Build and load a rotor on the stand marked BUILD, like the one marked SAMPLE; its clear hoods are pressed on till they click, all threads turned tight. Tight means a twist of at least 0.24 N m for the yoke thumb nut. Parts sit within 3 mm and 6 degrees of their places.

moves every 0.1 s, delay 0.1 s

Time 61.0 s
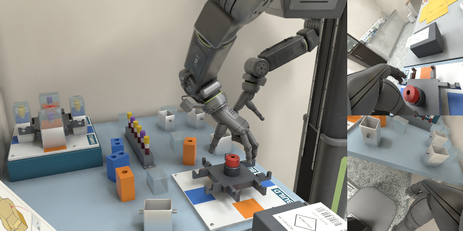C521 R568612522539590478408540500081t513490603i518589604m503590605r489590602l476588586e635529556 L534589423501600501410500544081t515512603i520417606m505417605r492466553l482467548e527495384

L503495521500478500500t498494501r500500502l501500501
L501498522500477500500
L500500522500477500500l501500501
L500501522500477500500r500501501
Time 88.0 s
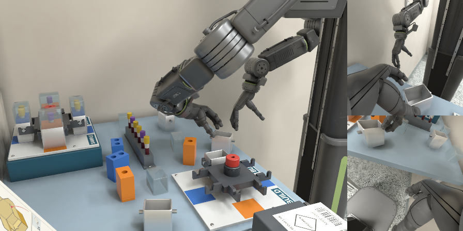C521 R568612522538590478408539500081t513490603i518589604m503590605r489590602l476588586e635529556 L531597479561575477462503408058t514496605i520425606m505426605r491466552l482467547e524526416

L494488502t499500500r500500502l500500502
L497493502
Lr500500502
Ll501500501
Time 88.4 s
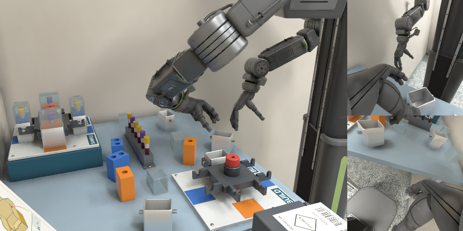C521 R568612522538590478408539500081t513490603i518589604m503590605r489590602l476588586e635529556 L529594480562575477462503408058t513496605i520425606m505426605r491465554l482467549e522524416

Lr500500501
hold
Lr500501501
L498499492501499502500t500498500m500501500
L493498479501498505500t500490500i500504500m500505500r500500499l500500499
L486497462501495508500t500498500i500501500m500502500r501500500l500500501
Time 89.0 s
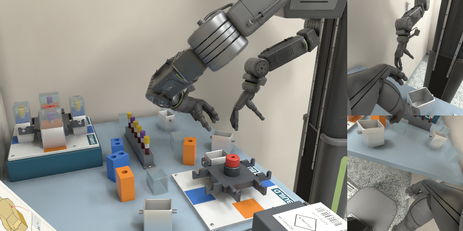C521 R568612522538590478408539500081t513490603i518589604m503590605r489590602l476588586e635529556 L528594478560577478462503407055t513494605i520426606m505427605r491466555l482467550e523523414

L480497447501493511500t500501500m501499500
L477496438502492513500r500500501l500500501e515477447
L476496433502492514500m500498500e518475448
L475496433502492515500
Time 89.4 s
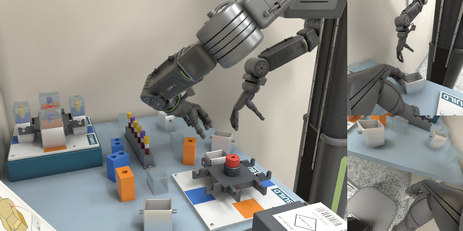C521 R568612522538590478408539500081t513490603i518589604m503590605r489590602l476588586e635529556 L521593459551585484470500405055t513494605i520426606m506427605r492466556l482467551e527516397

L475496433502492515500
L475496433502492515500t500501500
L475496432502492515500
L475496432501492515500
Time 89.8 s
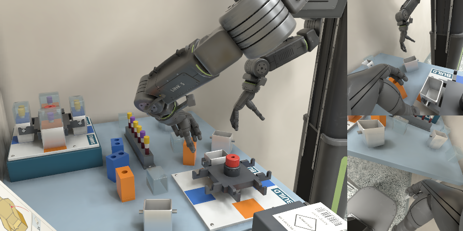C521 R568612522538590478408539500081t513490603i518589604m503590605r489590602l476588586e635529556 L512592437537593491480499402056t513495605i520426606m505426605r492466556l482467551e536510383

L475496433501492515500e523482474
L475496434501492515500e521483478
L475496433502492515500
L475497434502492515500
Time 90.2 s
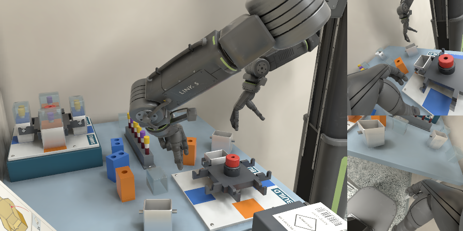C521 R568612522538590478408539500081t513490603i518589604m503590605r489590602l476588586e635529556 L502591415521598496489498401056t513495605i520426606m505426605r492466556l482467551e543505375

L476498434502492514500
L478501440501492513500
L482506450501493512500
L487510465500495509500
